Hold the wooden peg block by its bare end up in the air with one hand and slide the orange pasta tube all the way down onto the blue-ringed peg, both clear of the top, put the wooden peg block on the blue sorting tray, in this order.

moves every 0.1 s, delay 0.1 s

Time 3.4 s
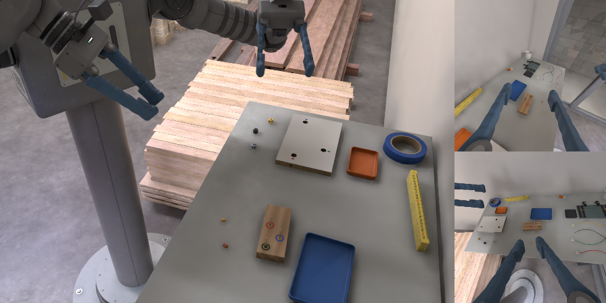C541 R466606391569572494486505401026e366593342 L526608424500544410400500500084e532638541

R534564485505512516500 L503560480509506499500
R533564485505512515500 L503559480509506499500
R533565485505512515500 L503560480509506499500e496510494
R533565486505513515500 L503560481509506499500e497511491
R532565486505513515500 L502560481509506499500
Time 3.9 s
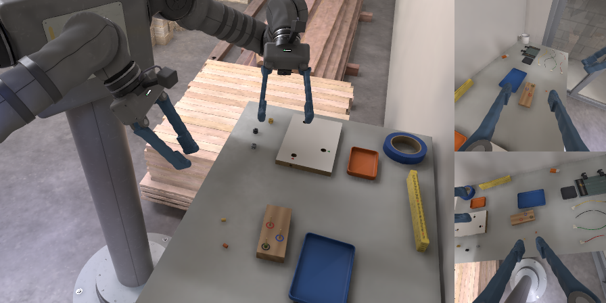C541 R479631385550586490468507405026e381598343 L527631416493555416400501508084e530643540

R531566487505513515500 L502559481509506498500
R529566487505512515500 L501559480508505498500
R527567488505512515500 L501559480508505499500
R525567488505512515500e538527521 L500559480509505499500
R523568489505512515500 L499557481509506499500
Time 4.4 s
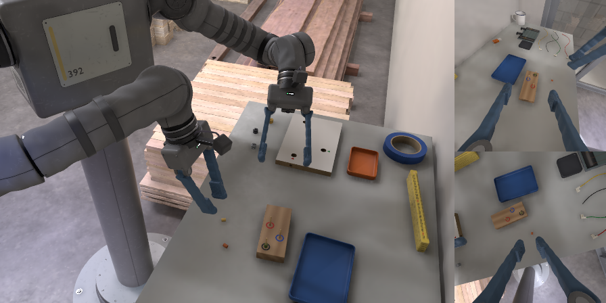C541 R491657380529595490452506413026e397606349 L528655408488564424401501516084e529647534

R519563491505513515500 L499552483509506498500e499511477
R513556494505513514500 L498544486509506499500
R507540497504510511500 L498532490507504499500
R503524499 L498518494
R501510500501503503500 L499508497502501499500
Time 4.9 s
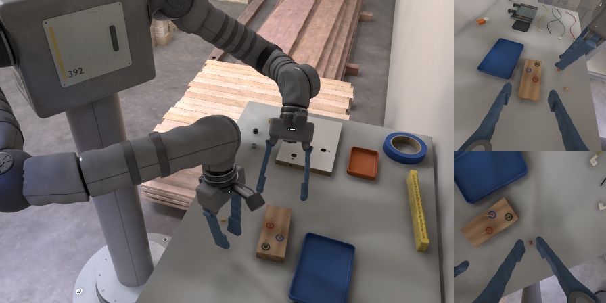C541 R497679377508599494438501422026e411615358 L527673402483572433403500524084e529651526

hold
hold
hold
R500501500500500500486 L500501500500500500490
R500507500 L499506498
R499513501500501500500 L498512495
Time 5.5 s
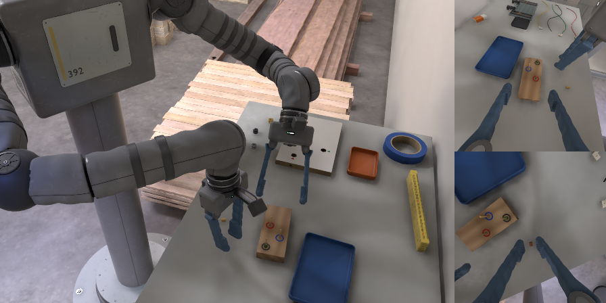C541 R497681377507600494436500423026e412616359 L527674402484573434403500524084e530651524

R499516501 L497518492
R500515501 L497520491
R500512500500501500500 L497520491
R500510500 L498518493
R500508500 L498515494
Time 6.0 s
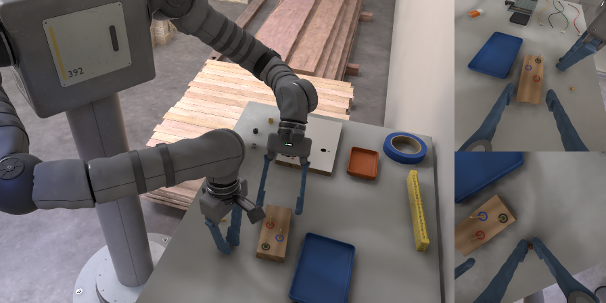C541 R497686378506600494436500424012e412619360 L526681399483573434403500524074e528654522

R500507500 L499511495
R500506500
R500508500
hold
L500501500
hold
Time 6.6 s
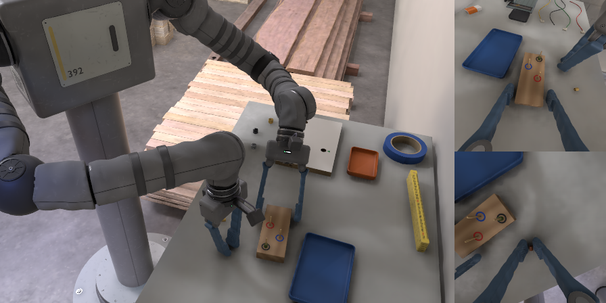C541 R497687378506600495435500424012e412620360 L526684397484573434403500524074e527656521

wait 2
R500508500500500500495 L501500500500500500460
L501500500500500500460
L501500500500500500460
L500501499500500500460
L500501499500500500460
L500501499500500500490
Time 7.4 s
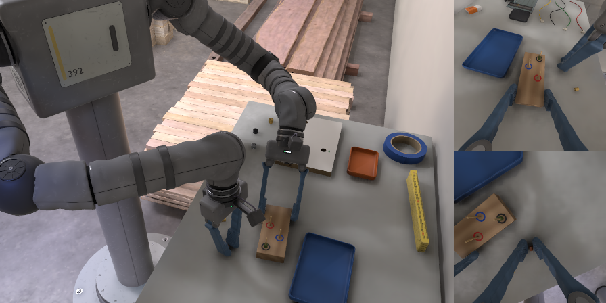C541 R497687378506600495435500424012e412620360 L526684397484573434403500524059e527656521

L500501500500500500490
L500501500500500500490
hold
R500507500500500500496
R500507500500500500497
hold
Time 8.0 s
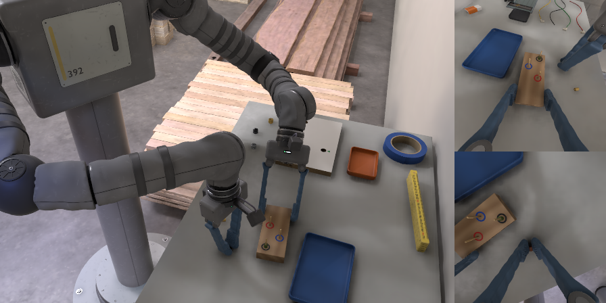C541 R497688378506600495435500424006e412620360 L526684397484573434403500524059e527656521

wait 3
R500503500 L500498499
R500499500499499498500 L500496499
R500495499499496493500 L500493499
R499490498499492486500 L500490499500501500500
R499484496500489482500 L500488499500502500500
R498480494500487479500 L500486499
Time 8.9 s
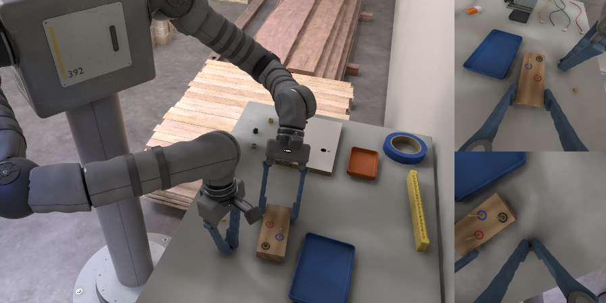C541 R497687377512599494438503421006e409621358 L526683397483573434403500524059e527655521

R498476493500487479500 L500484498499502500500
R498472492499487478500 L499483498
R499469491499487478500 L498482497499502500500e504496493
R499467490499487478500 L497480495500502500500e505496490
R500467489500486478500e455516493 L497480494500502500500
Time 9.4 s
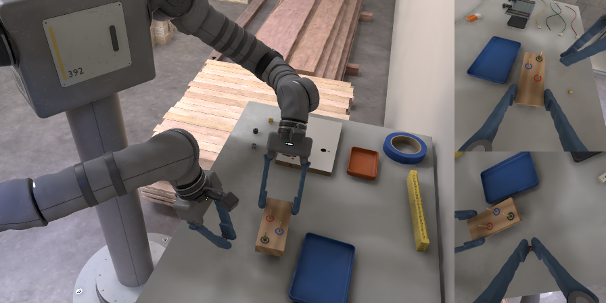C541 R497677375540591498456517412006e391625351 L526677397482573434404500527059e529653519

R501466489500486478500 L496480493500502500500
R502466489500487478500 L496480493500502500500
R503465489499487478500 L495480492
R504465489499487478500 L495480492500502501500
R505465489499487478500 L495481491
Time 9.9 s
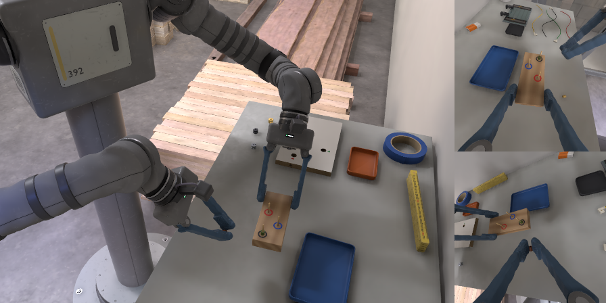C541 R497664371565576507480526406006e375631349 L524669394480573435404500529059e532650514

R506465490500486478500 L494482490500502500500
R507465490500486478500 L494482490499502500500
R509465490500487478500 L494482489499502500500
R511465491499487478500 L494482489500502500500
R513466493499487477500 L494482489500502500500
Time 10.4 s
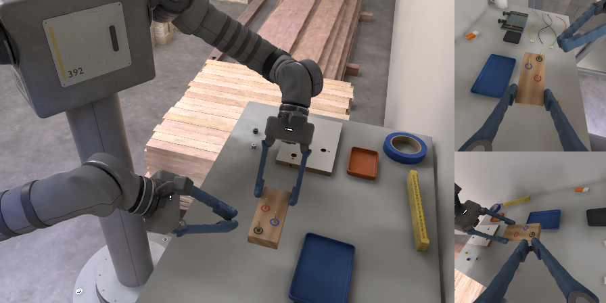C541 R500650367582554520506528404006e365635350 L522662390478573435405500532059e534648509

R515467494499487477500 L494483490500502500500
R518469496500487477500 L494484491
R522471499500487477500 L494485492499502500500
R524478503500487478500 L494487493499502500500
R525485506499487478500 L495488494500502500500
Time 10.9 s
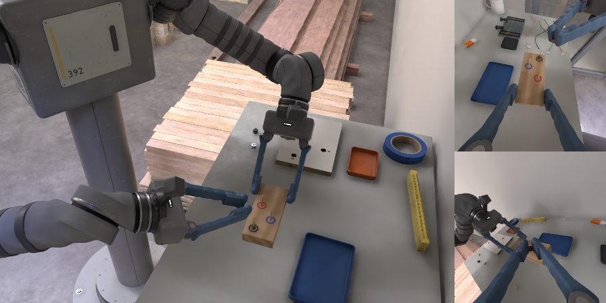C541 R506637365589529536531521407006e368641353 L519656386477573436406500534059e536645503

R522494508499487478500 L496489496500502501500
R519500509499487477500 L497490496500502500500
R513505508499487477500 L498492498500502500500
R508506506500488478500 L498494498500502500500
R503505504500492484500
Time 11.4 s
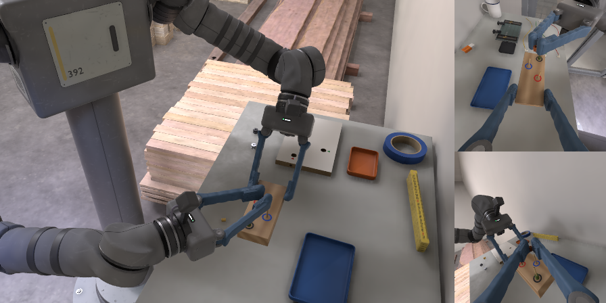C541 R514634367585503552552508415006e382650361 L518651384475573437407500537059e537642499

hold
R500500501
L500499500
L500499500
hold
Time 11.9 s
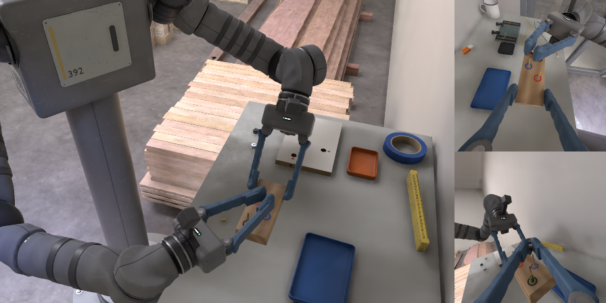C541 R515635368581491558558500419006e387653365 L518650384474574437407500538059e537642499

hold
R500503499
R500505499
R500505499
hold
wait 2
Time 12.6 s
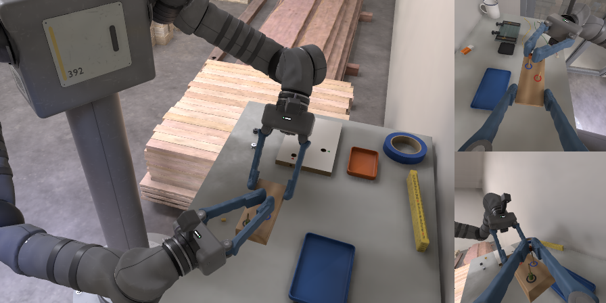C541 R515637368581491558558500419006e387653366 L518650384474574437407500538059e537642499

hold
R500501499
R500502499
R500504499
R501505500
R500506500
R500506501
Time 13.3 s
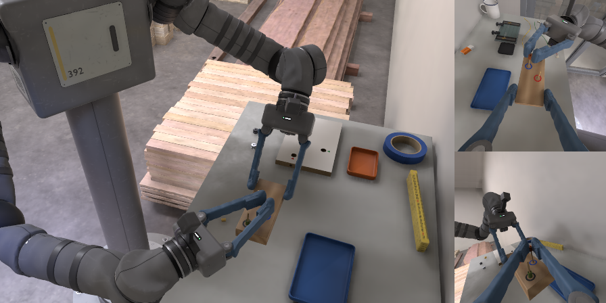C541 R515638368581491558558500419006e387653366 L518650384474574437407500538059e537642499

R500507500
R500507500
R500507500
R500506500
R500507500
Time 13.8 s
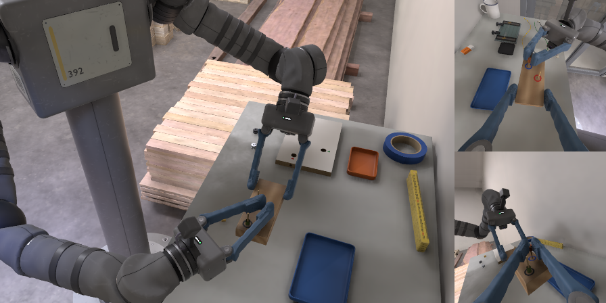C541 R515640368581491558558500419006e387654366 L518650384474574437407500538059e537642499

R500507500
R500507501
R500506501
R500505500
R500503500
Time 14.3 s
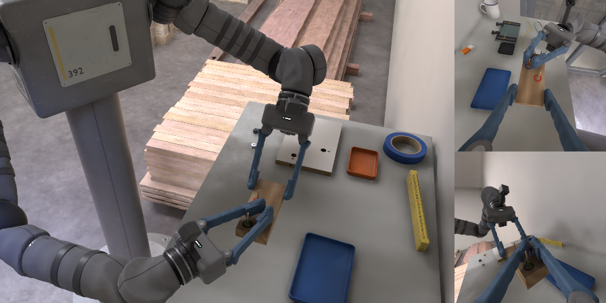C541 R515643368581491558558500419006e388655367 L518650384474574437407500538059e537642499

hold
hold
R500500500500500500507
hold
hold
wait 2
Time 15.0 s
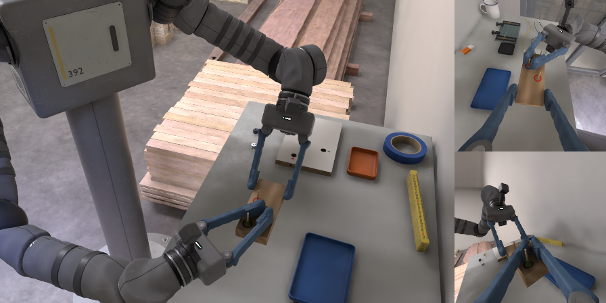C541 R515644368581491558558500419007e388655367 L518650384474574437407500538059e537642499

hold
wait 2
R500492500
R500484500 L501500500
R499474499 L507500498
R497469498499500501500 L515501495
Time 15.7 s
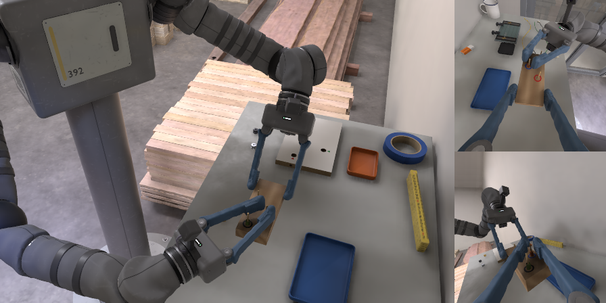C541 R515641368581491558558500419013e388655367 L518650384474574437407500538059e537642499

R491472493495500506500 L527504491e500499494
R484479489490500513500 L538509487
R476487483487500518500 L546516484
R471492479485500521500 L550523482
R467497475485500521500 L550530483499499499500
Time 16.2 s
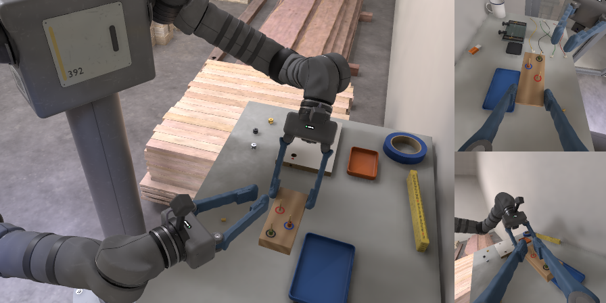C541 R510632364581508558558500419013e383646359 L530654380474573438408499538059e537641496

R465500474484500522500 L548536483
R465504474484500522500 L543542485
R468505476484500522500 L537546488
R472506479485499522500 L526545492e490513490
R477506483485499521500 L516540495
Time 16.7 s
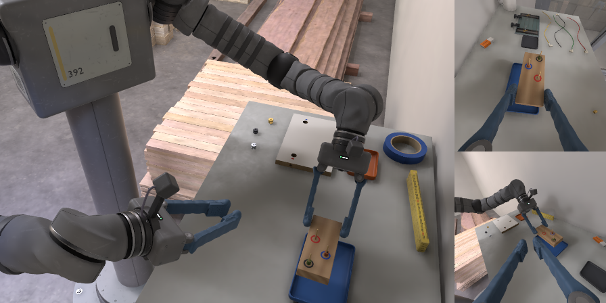C541 R497633355574543552558500418013e373628348 L547669373474573437408500538059e536641491

R485504488489500516500 L509527498
R492502494 L504514499499499500500
hold
hold
hold
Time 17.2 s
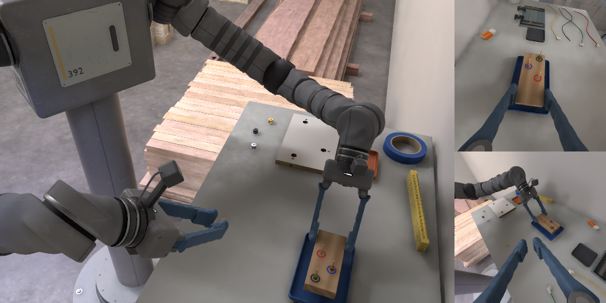C541 R492634351565560547558500419013e372616344 L551678372475573436407500537059e534645489

R500500500 L500500500500500500500
L500501500
L500506500
L500512500499500500500
L500515500
L500514500
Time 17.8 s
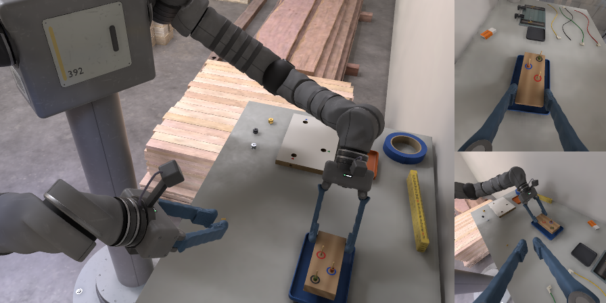C541 R492634351565560546558500419013e372616344 L551679372475573436407500537059e533646489

L500511500
L499508500
hold
hold
hold
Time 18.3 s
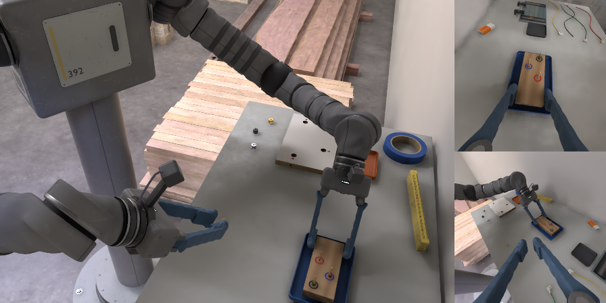C541 R492634351565560546558500419013e372616344 L551683372475572436407501537059e532647489

L500501499500500500510
L500501499500500500508
hold
L500501500
hold
hold
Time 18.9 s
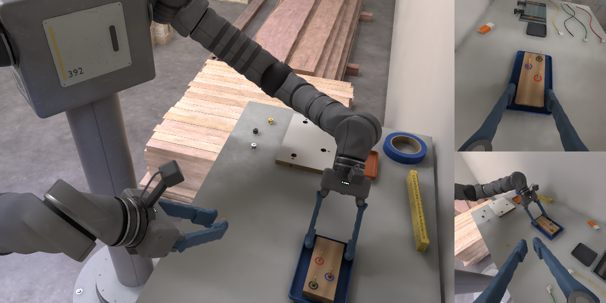C541 R492634351565560546558500419013e372616344 L550684372475573436407500537067e532647489

hold
hold
L501487501
L502474503
L504456510
L506446517
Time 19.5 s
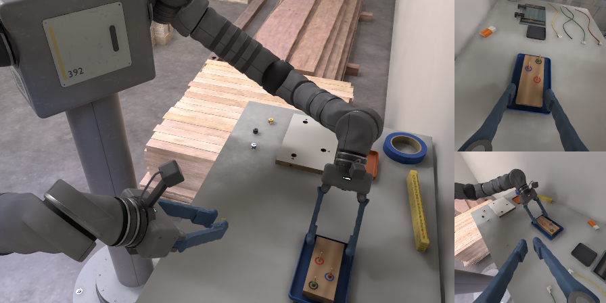C541 R492634351565560547558500419013e372616344 L551679373475572436407501537067e533646490

L509442522e516478516
L509447524
L506464518
L503480511
hold
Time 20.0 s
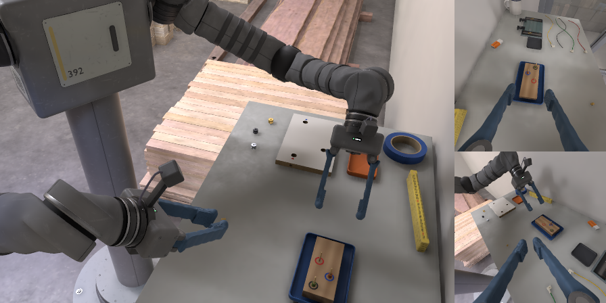C541 R492634351565560547558500419013e372616344 L554660381475573436407501537067e539638495

hold
hold
hold
hold
hold
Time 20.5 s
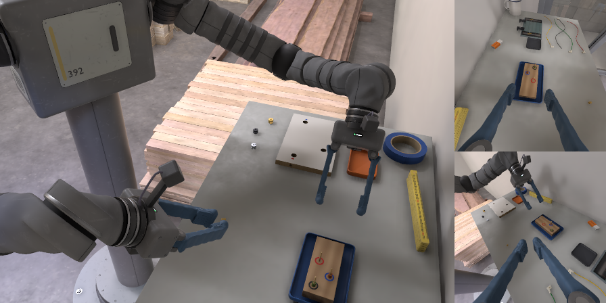C541 R492634351565560547558500419013e372616344 L554659381475573436407501537067e539637496

hold
hold
hold
hold
hold
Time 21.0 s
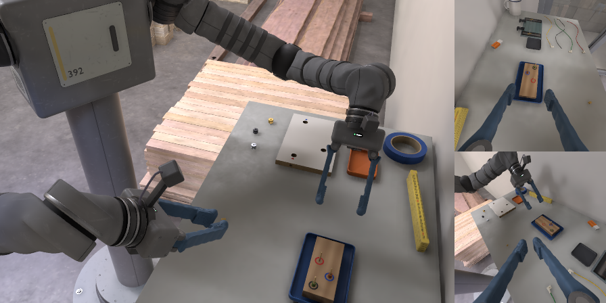C541 R492634351565560546558500419013e372616344 L554659381475573436407501537067e539637496

done
